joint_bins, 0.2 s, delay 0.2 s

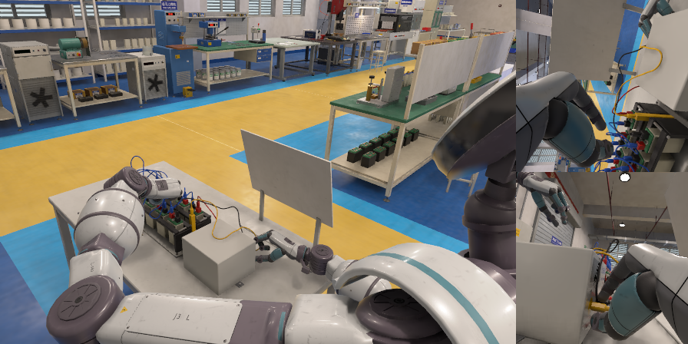R joints 38 12 -17 79 104 -24 -64, 825 -15 55, 49 69 -54, 65 12 75, 9, tips 21 37 153, 23 79 155, 9 54 91. L joints 89 46 -64 72 111 -43 -98, 954 265 291, 71 -10 -70, 0 99 -14, 8, tips 21 -38 154, 23 -78 155, 8 -54 93. Torso joints 494. Base. Camera -108 520 920, 78 -45 -44, -49 -87 3

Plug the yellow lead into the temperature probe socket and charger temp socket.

123 137 124 142 122 133 143 19 128 128 128 128 128 128 128 128 128 128 132 128 134 127 128 132 17 128 128 128 128 128 128 128 128 128 128 128 128 128
